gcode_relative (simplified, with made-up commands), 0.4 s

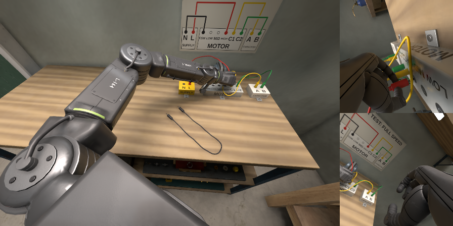R 483 -141 344, 37 10 -92, 89 24 39, 13, tips 14 21 90, 14 58 91, 5 37 62, -8 34 55, -18 33 50. L 742 74 65, 89 4 -46, -7 100 -4, 2, tips 14 -28 90, 15 -47 91, 6 -38 52, -9 -36 46, -19 -36 42. Base. Head 32 50. Camera 119 41 450, 54 34 -77, 53 -85 0

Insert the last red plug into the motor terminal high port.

T2 G91 G1 X0.0 Y0.0 Z0.0 A0.0 B0.0 C0.0 S0.0
